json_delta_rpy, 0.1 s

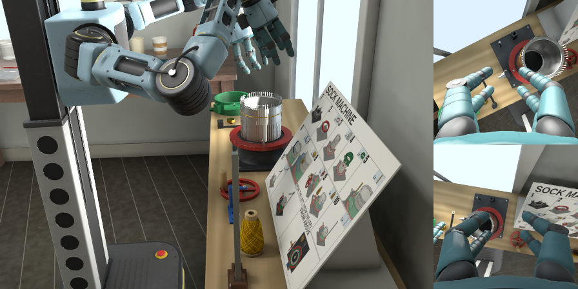R 515 -211 1086, 44 5 -90, 11 -99 0, 52, tips 19 -34 131, 19 34 131, -19 34 131, -19 -34 131. L 492 3 1001, 36 -20 -91, -51 -86 -1, 41, tips 19 28 131, 19 -29 131, -19 -29 131, -19 29 131. Base. Camera 314 -1215 1321, 4 91 -42, 100 -6 -4

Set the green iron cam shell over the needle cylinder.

{"base": {"forward": 4.6, "left": 23.8, "turn_left": 1.3}}
